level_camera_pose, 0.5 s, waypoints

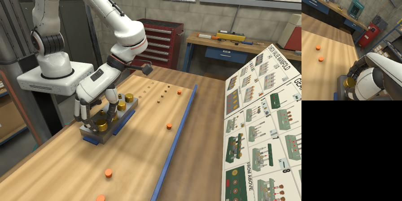R -148 374 388, 0 100 -1, -82 -1 -57, 30, tips 21 41 177, 34 91 178, 9 92 178, -14 58 82, -30 58 74. Base. Camera 454, 3 58 82, 100 -6 0
R463593347500600499418499443030t500500500i500500500m500500500r500500500l500500500 B500500500

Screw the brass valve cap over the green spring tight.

R463593347499600499411500546015t501516496i499494498m500492497r499502498l500500499
